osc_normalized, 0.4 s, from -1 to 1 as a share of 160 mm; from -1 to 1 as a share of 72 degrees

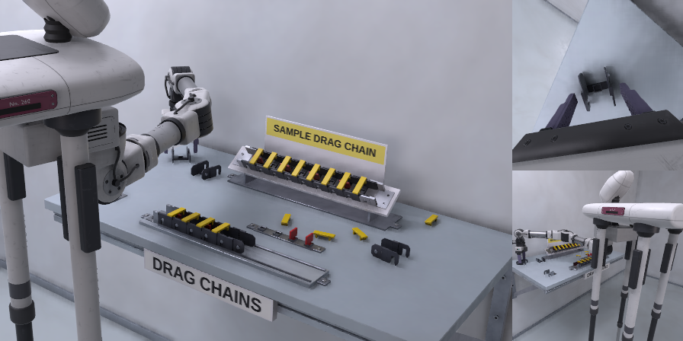R 774 413 885, 0 0 -100, 84 -55 0, 78. Base. Camera -524 -1319 1674, 63 68 -37, 74 -67 4

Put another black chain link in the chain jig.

[-0.001, 0.000, -0.064, 0.004, -0.002, 0.000, 0.19, 0.000, 0.000, 0.000]
